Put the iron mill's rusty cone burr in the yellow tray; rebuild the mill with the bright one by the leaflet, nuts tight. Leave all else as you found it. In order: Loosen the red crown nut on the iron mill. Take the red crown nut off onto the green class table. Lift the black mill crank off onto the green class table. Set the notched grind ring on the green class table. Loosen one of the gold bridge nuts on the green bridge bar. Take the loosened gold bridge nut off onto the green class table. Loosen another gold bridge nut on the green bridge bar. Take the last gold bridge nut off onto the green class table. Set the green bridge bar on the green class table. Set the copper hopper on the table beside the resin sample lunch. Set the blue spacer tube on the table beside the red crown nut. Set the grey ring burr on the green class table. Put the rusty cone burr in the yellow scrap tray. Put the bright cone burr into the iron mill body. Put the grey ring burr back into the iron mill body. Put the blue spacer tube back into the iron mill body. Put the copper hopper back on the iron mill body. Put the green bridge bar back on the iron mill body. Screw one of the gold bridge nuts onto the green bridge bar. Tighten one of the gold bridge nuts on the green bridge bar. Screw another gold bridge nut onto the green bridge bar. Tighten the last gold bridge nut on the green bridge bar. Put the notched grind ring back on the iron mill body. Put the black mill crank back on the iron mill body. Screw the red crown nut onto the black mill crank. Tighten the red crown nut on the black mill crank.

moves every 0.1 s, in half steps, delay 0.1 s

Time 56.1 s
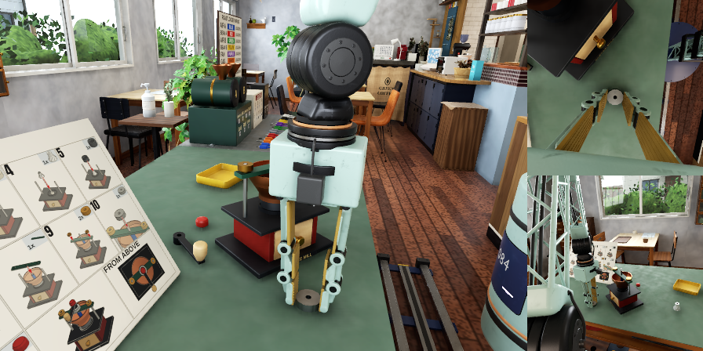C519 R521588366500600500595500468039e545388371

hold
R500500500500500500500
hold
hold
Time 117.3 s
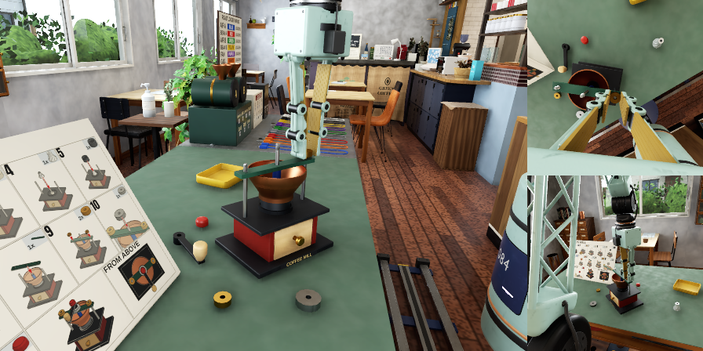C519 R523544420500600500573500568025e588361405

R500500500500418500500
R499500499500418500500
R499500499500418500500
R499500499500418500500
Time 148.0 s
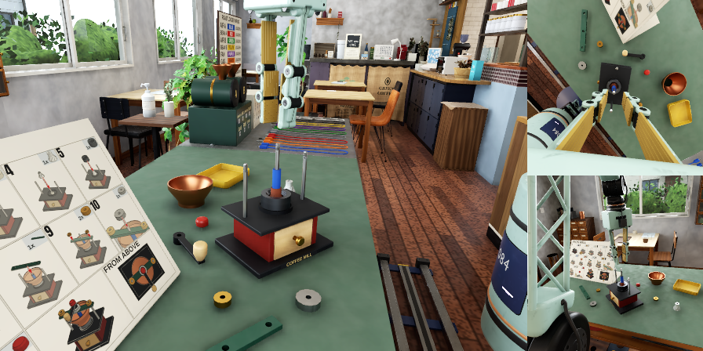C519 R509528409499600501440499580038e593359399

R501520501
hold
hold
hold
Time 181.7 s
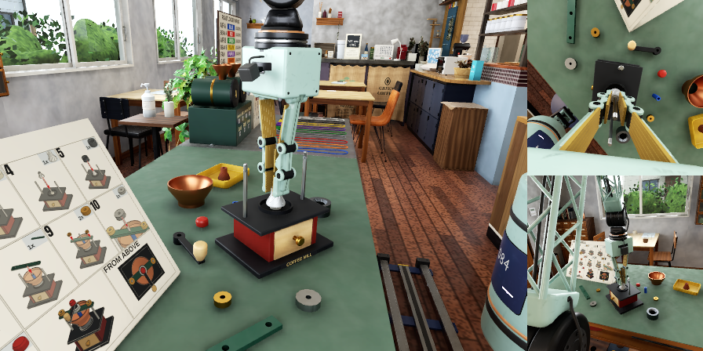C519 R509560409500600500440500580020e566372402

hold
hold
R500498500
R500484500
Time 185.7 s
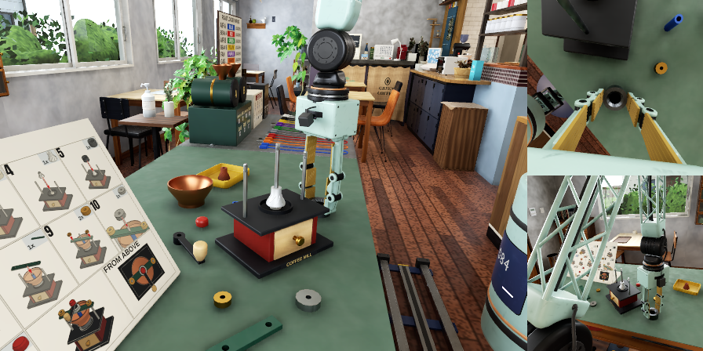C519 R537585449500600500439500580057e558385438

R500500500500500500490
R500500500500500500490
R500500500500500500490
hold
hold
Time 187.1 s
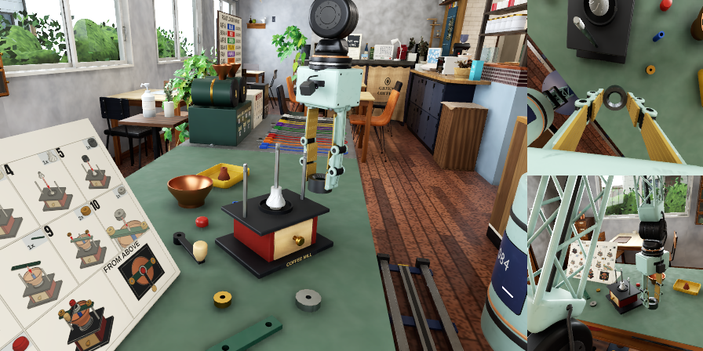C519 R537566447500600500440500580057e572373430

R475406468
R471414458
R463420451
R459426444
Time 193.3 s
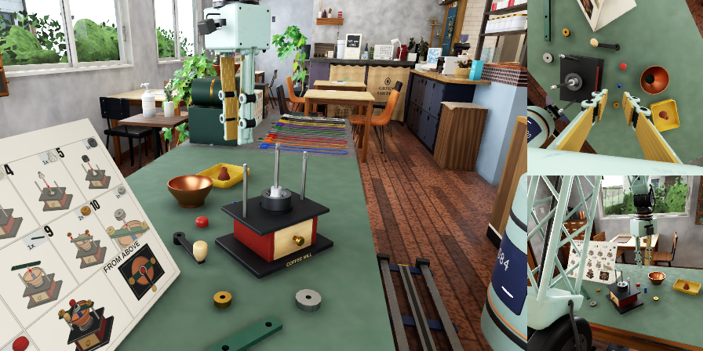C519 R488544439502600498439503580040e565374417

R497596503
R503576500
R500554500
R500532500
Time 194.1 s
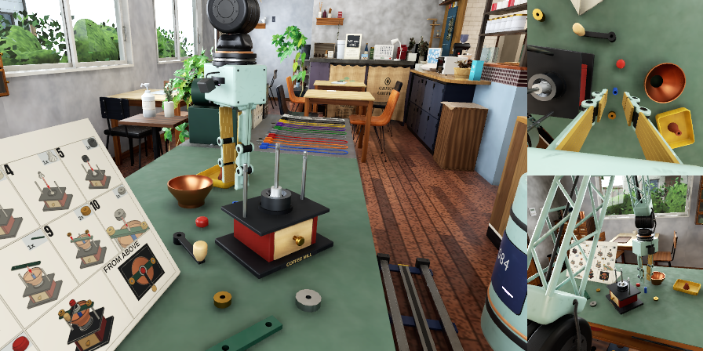C519 R487568441500600500439500580039e550386422

R500526500
R499544499
R499554499
R500558500
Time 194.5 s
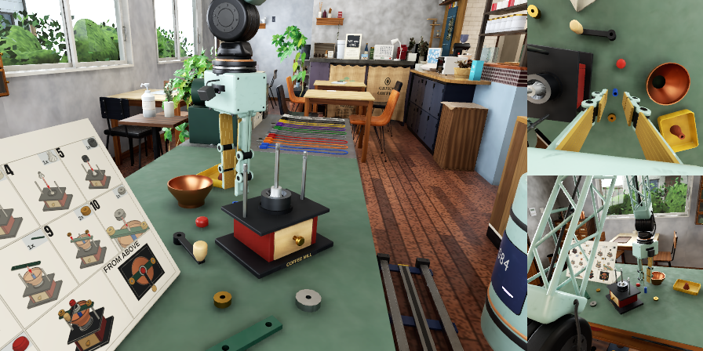C519 R487573441500600500439500580040e547389423

R500552500
R501540499
R500526500
R501512501
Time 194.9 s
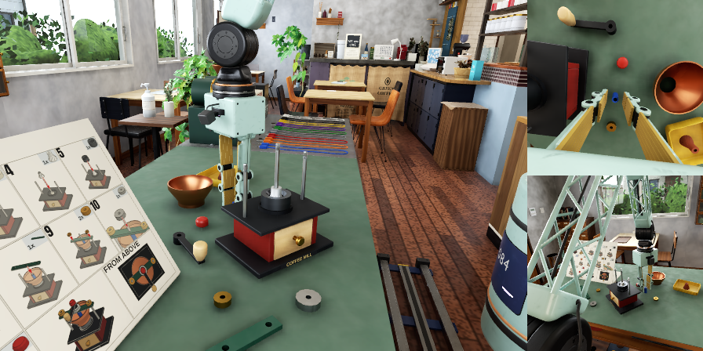C519 R487584441501600500439500580039e540395425

R500504500
hold
R500500500500500500461
hold
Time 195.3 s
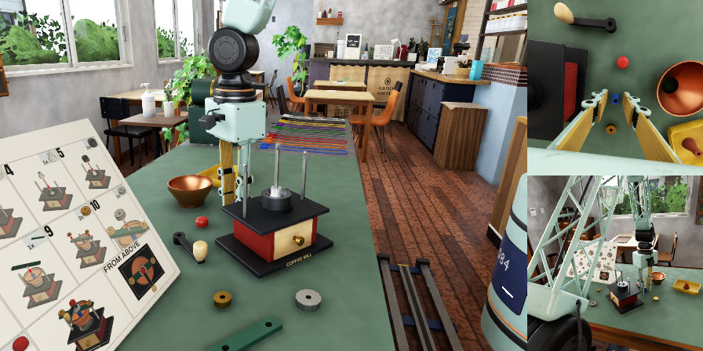C519 R487586441500600500439500580040e539396425

hold
hold
hold
hold
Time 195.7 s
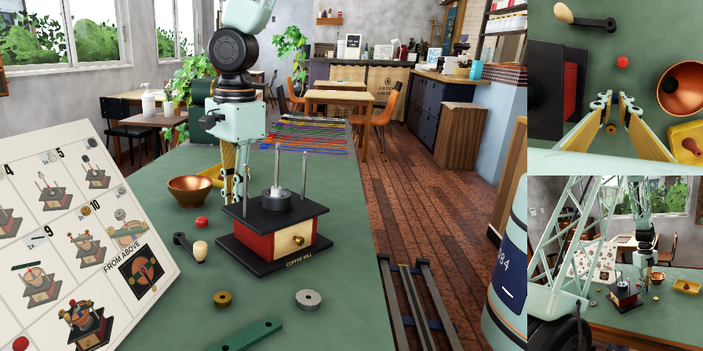C519 R487586441500600500439500580015e539397425

hold
hold
R500484500
R501466499
R504442496
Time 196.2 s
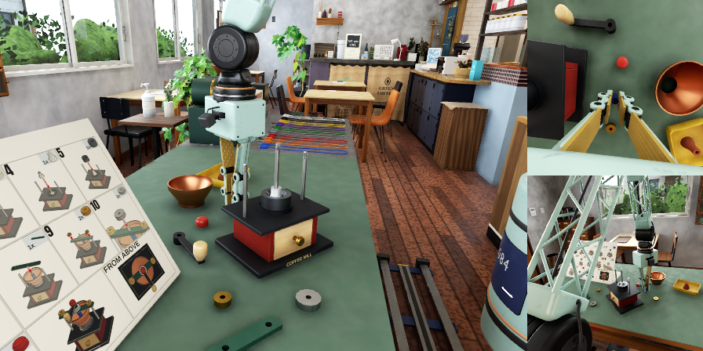C519 R487584441500600500439500580015e539396425

R504426493
R511408483
R518404473
R526408461
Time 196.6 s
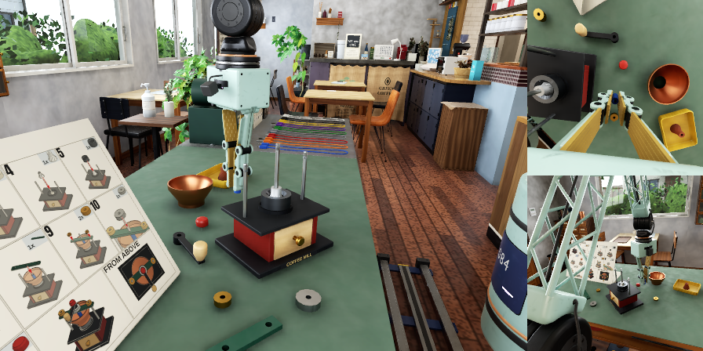C519 R489567438499600501439499580015e550385421

R530414454
R536418448
R538420445
R537420447497500497500
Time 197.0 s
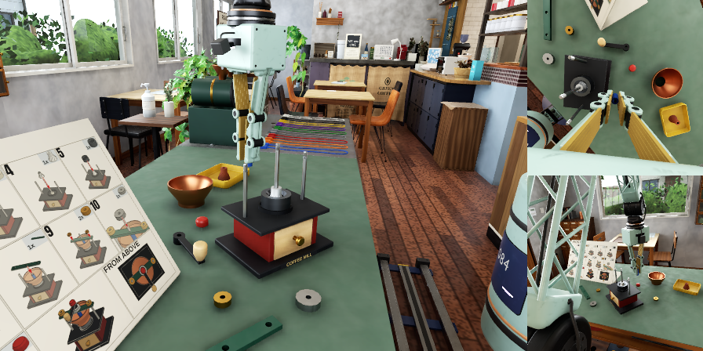C519 R496548428499600501439498580015e566373412

R537420444
R537420444
R534424447
R531440455
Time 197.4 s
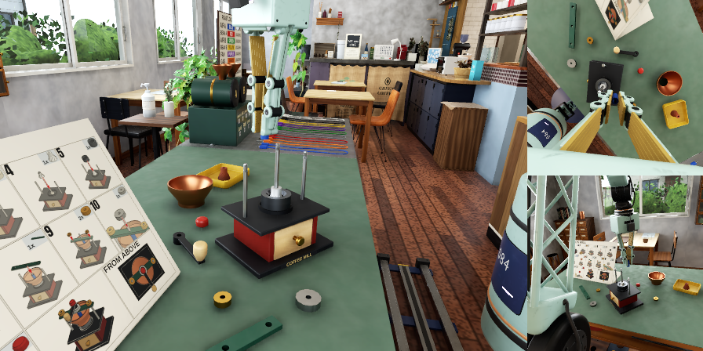C519 R504531416498600501440498580015e584362403

R526460464
R516494474
R510522484
R503536494
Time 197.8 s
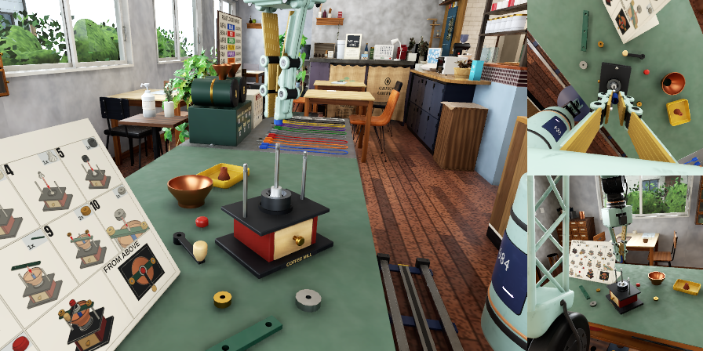C519 R509525409499600501439499580015e594358398

R500532500
R500518500
hold
hold
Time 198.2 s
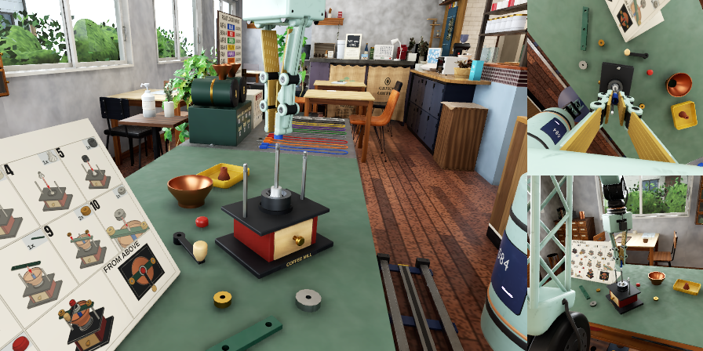C519 R509530409500600500440500580015e590360399

hold
R500506500
R499510501
R499514501
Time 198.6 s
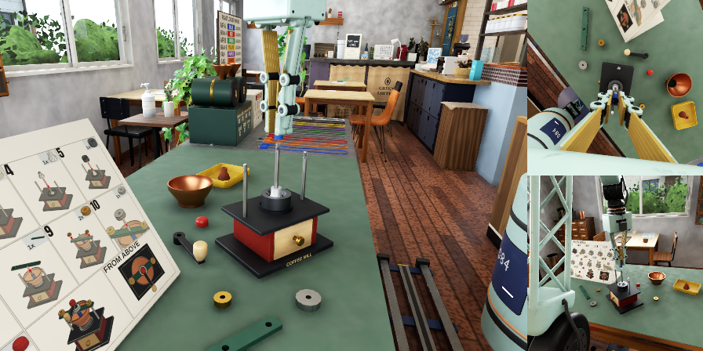C519 R509531409500600500439500580015e589360399

R500518500
R500524500
R500534500
R500550500
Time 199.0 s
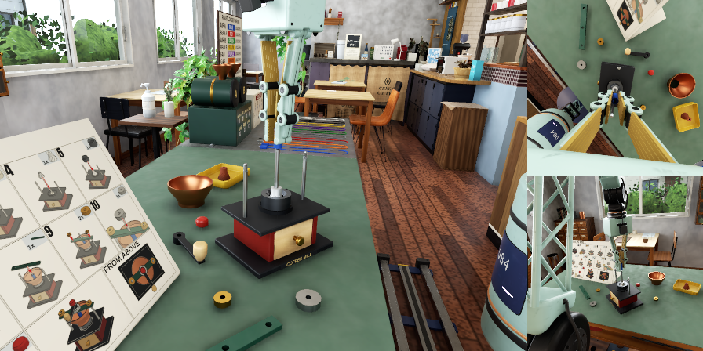C519 R509535409500600500439500580015e586361399

R500564500
R500568500
R500562500
R500544500
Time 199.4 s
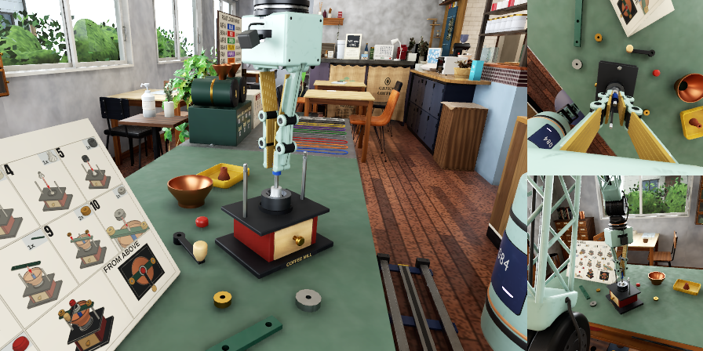C519 R509549409501600500440501580015e576366401

R500528500
R503512500
hold
R500502500
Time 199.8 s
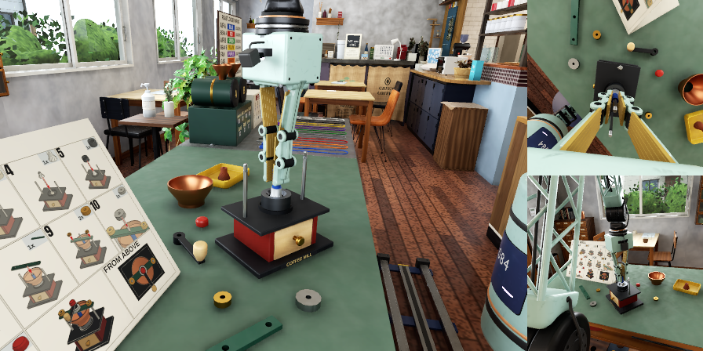C519 R509554409500600500439500580015e570369401

hold
R500502500500500500523
hold
hold
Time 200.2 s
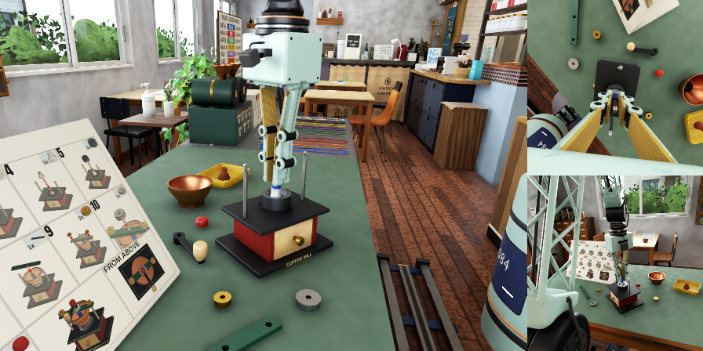C519 R509554409500600500439500580015e570369401

hold
hold
hold
R500496500
R500484500
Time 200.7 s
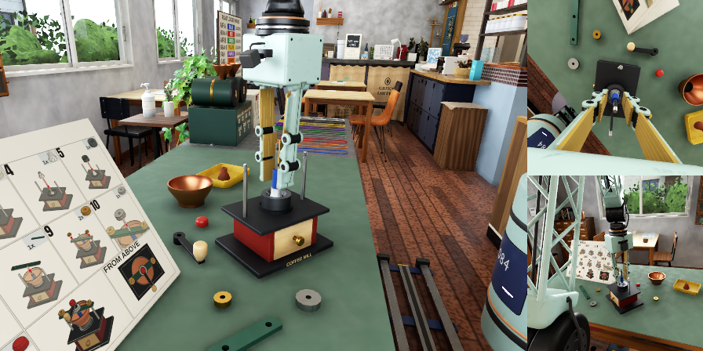C519 R509554409500600500439500580038e570369401

R500468500
R500442500
R500422500
R501406499
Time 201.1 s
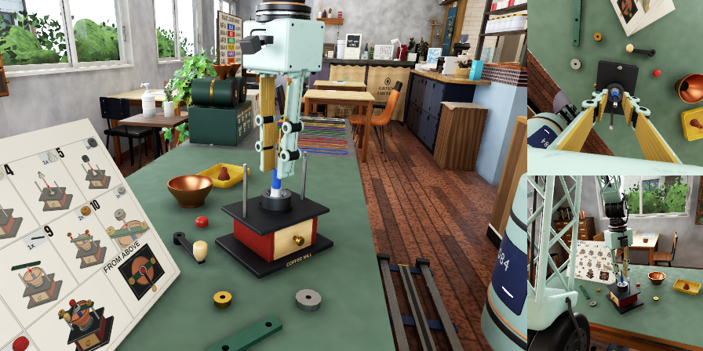C519 R509547409500600500439500580038e576366401

R499402501499500499504
R492408509
R482422519500500497514
R464456535
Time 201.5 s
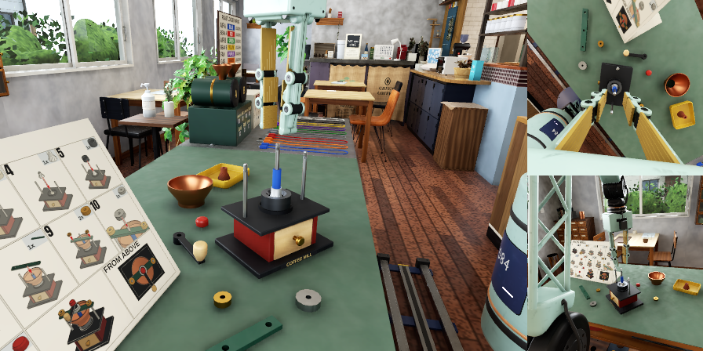C519 R508527410499600500440500580042e592359399

R452488548500500497515
R438522559
R435540565500500500517
R432548568
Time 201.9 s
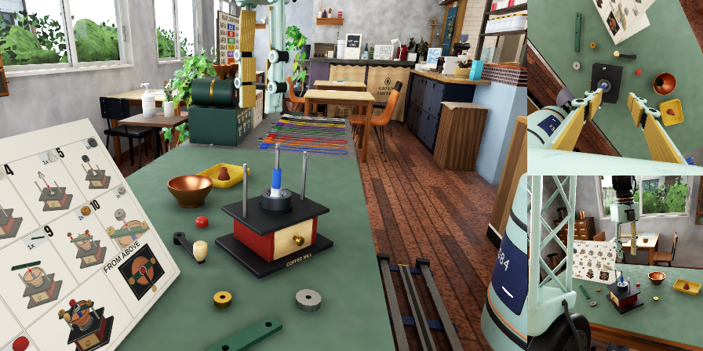C519 R499522419500600499440501580066e587361403

R432548568503500503518
R431548570
R432548568503500503518
R434548569
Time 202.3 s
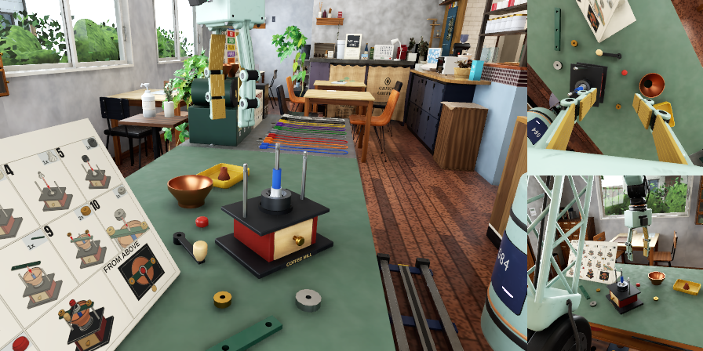C519 R484532433501600498439502580093e570371412

R432548568504500504518
R432548568
R432552568504500504515
R438560562
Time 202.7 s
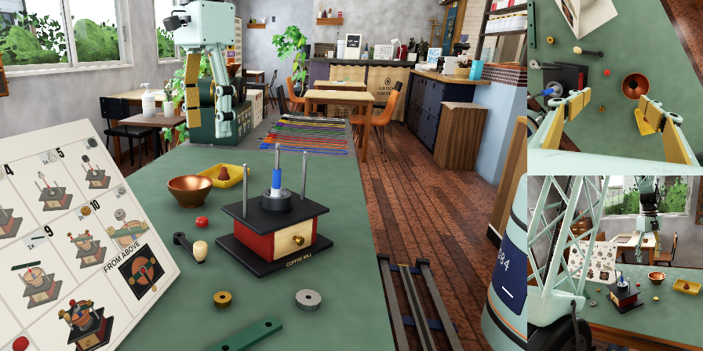C519 R470542448502600499440502580120e555382422

R446570554504500504504
R463576536
R481576520
R495558509
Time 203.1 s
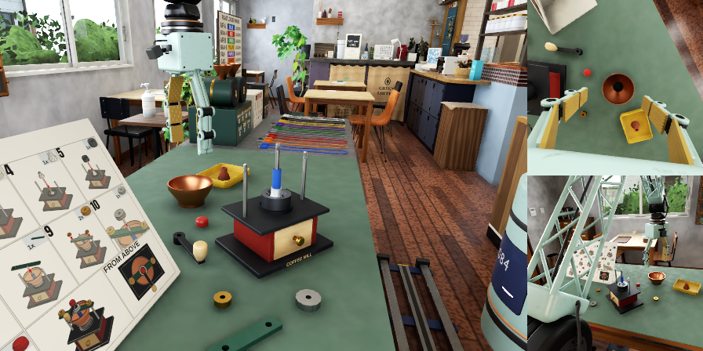C519 R459556459502600499439502580132e542395430

R499540501502500504500
R501520499
hold
hold
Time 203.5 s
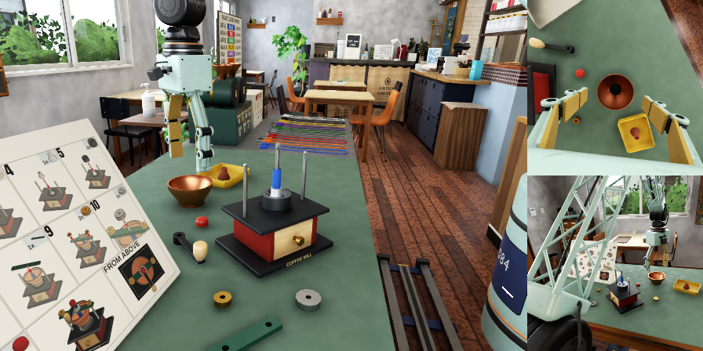C519 R458565460501600500439501580132e538399431

hold
R500514500
R500530500
R499550501
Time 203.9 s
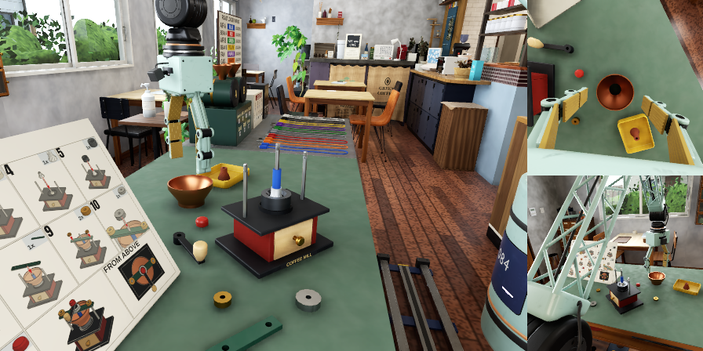C519 R458566460500600500439500580132e538399431

R499558501
R500548500
R500532500
R501514499
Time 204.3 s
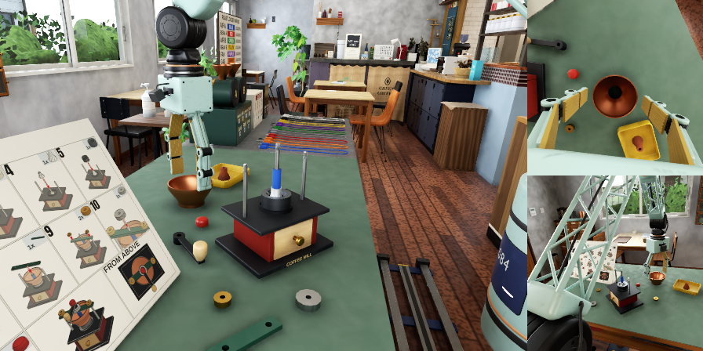C519 R458577460501600500439501580132e533405433

hold
hold
R500498500500500500460
R499500501500500500460
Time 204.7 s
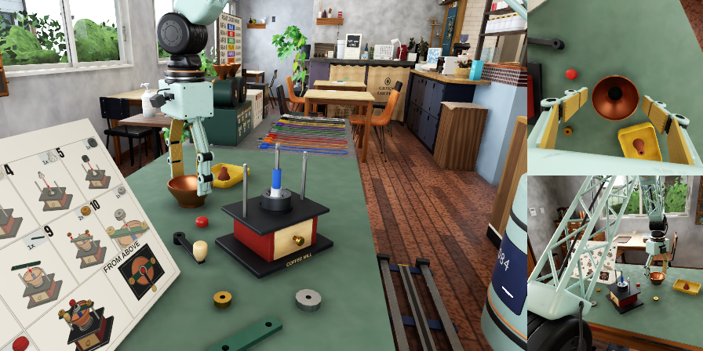C519 R458579460500600500439500580132e532406434

R499500501500500500460
R500500500500500500460
R500500500500500500460
R500500500500500500490
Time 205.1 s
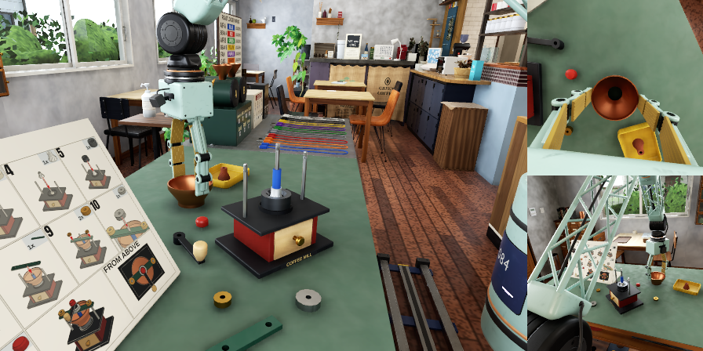C519 R458579460500600500439500580111e532406434

R500500500500500500490
R500500500501500501490
hold
R500502500500500500500
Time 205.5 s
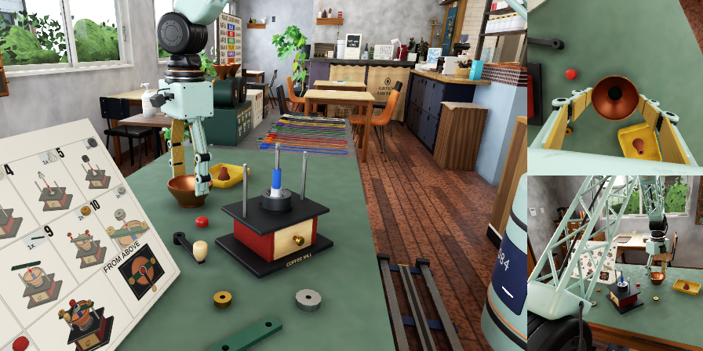C519 R458579460500600500439500580111e532406433

hold
hold
hold
R500486500
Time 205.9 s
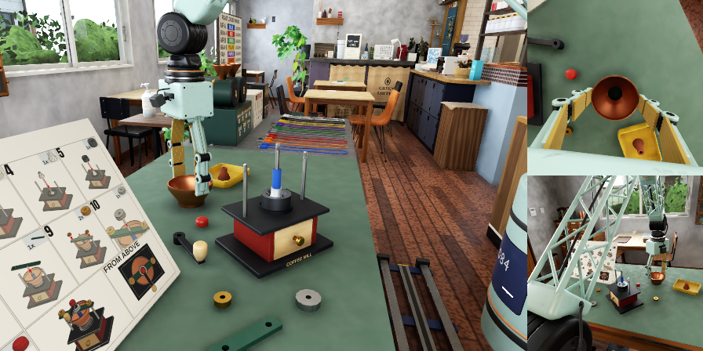C519 R458579460500600500439500580111e532406434

R500468500
R504440496
R510422490
R524410478
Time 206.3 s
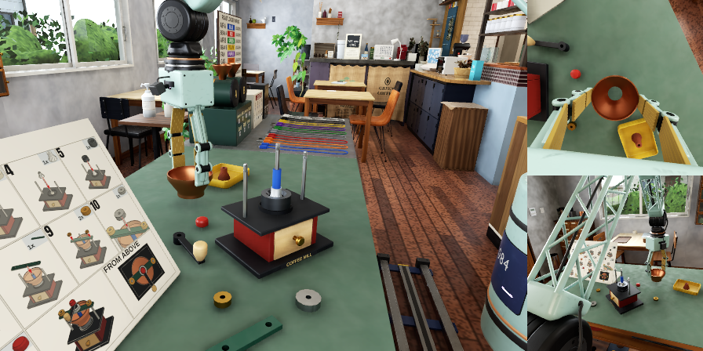C519 R458570459500600500439500580111e535402432

R532412467
R544422454
R554430444
R561438439
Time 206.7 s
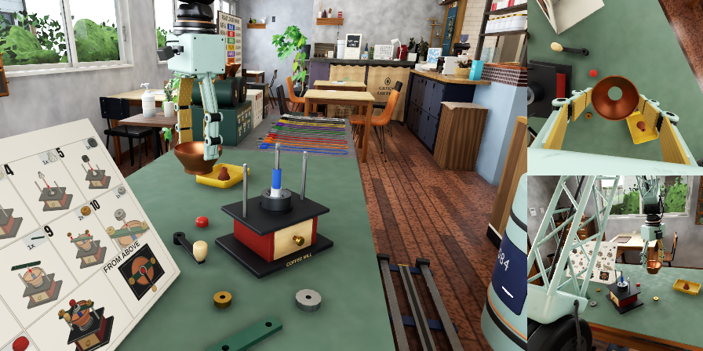C519 R466552451498600501440498580111e548389425

R562440438
R562442438
R562442438
R562442438
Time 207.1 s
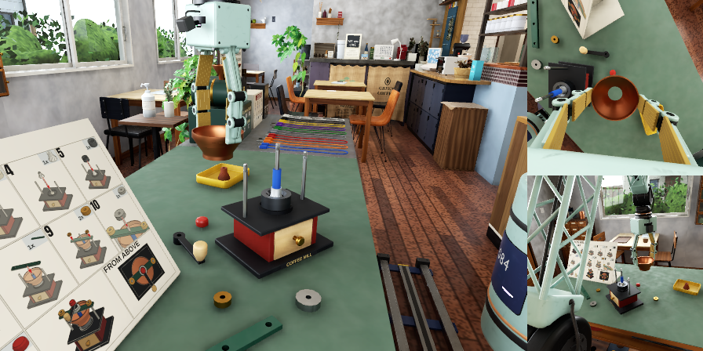C519 R480540438498600501440498580111e562376416

R562442438
R562442438
R562442438
R562442438
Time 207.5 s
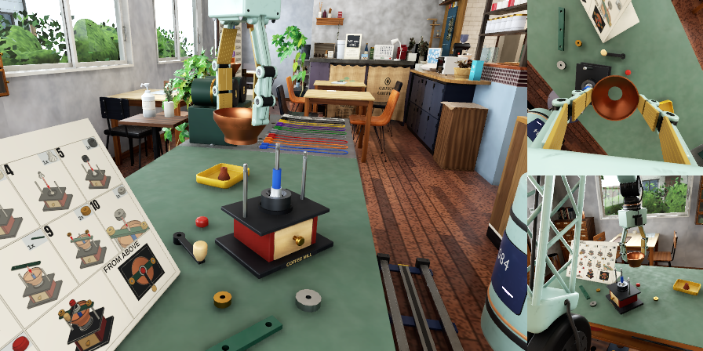C519 R493527425498600501440498580111e579365407

R561444439
R555454445
R544468454
R530500468
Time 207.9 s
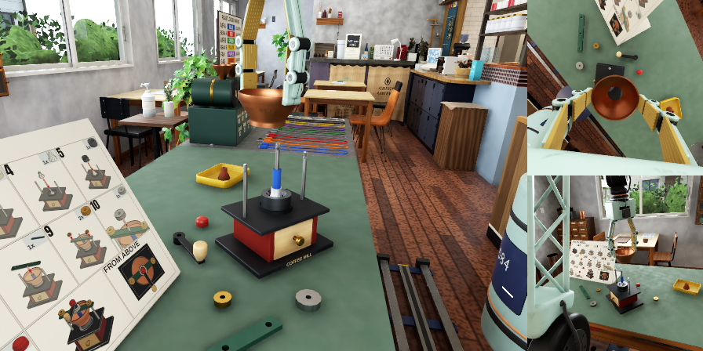C519 R505516413498600501440498580111e596358399

R518526481
R507538493
R503530497
R501516499
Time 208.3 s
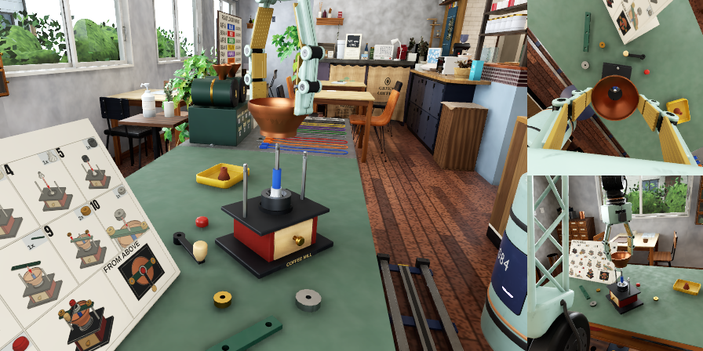C519 R509521409500600500439500580111e596358398

R500506500
hold
hold
R500504500
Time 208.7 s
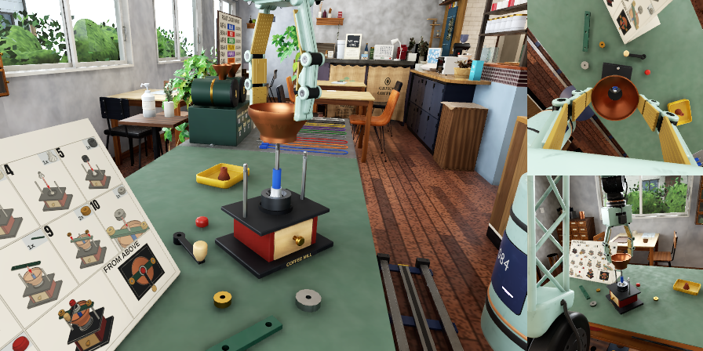C519 R509523409500600500439500580111e595358398

R500508500
R499512499
R500516500
R500522500
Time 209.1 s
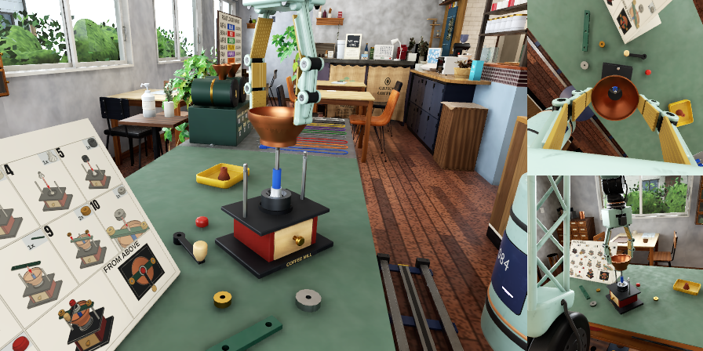C519 R509525409500600500439500580111e593359398

R500530500
R500546500
R500562500
R500570500
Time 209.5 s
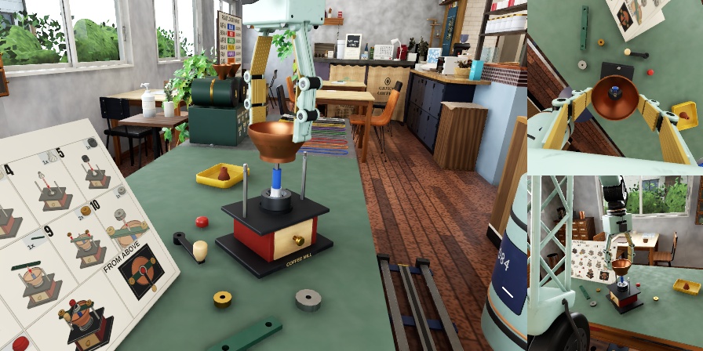C519 R509534409500600500439500580111e588361399

R500568500
R500556500
R501542499
R503530500
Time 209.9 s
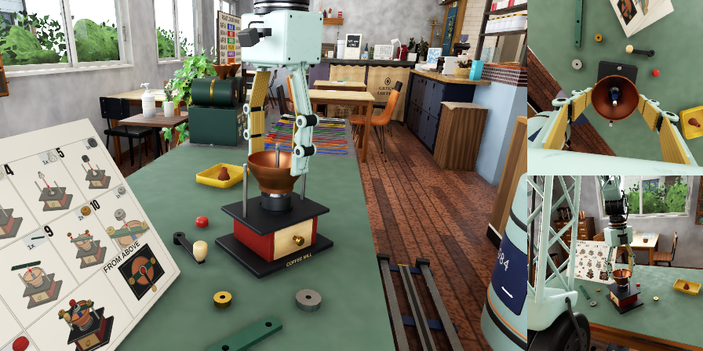C519 R509548409501600500439500580111e576366401

R500522500
R501510501
R500502500
hold
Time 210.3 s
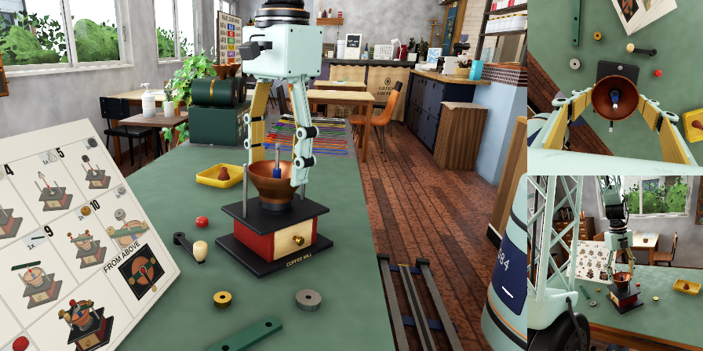C519 R509551409500600500439500580111e573368401

hold
R500502500500500500521
hold
hold
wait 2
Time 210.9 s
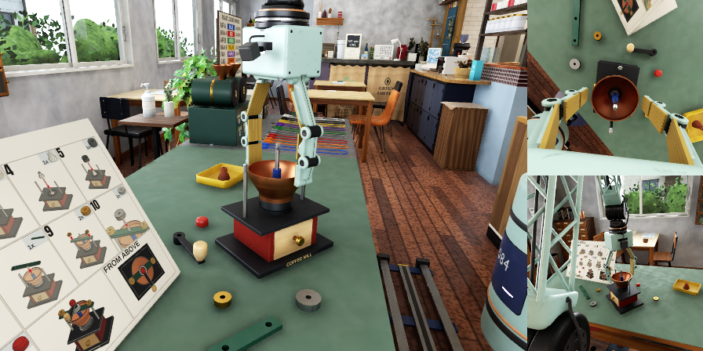C519 R509552409500600500439500580132e572368401

hold
R500492500
R500478500
R498458496500500500497
R497444486
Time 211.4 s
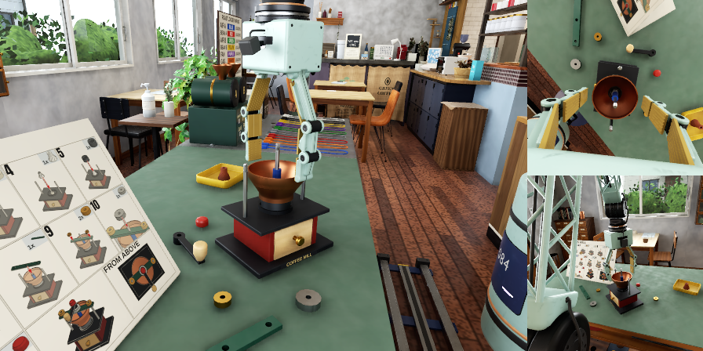C519 R509549409500600500439500580132e574367401

R491448463500500500484
R482470435
R475490413499500499481
R472500402499500499500
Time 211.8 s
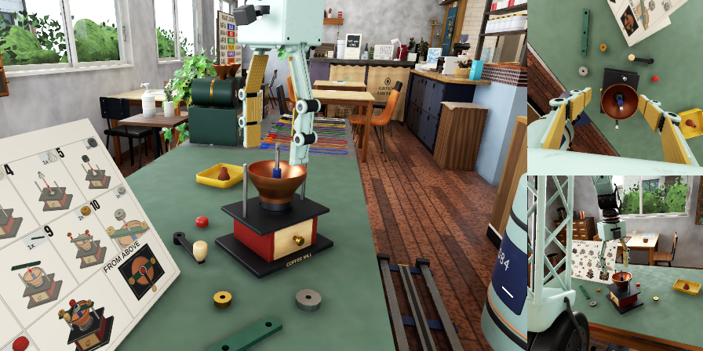C519 R506540399500600500440499580113e581363396

R474500397499500499479
R472502393
R471502395496500502479
R472504396
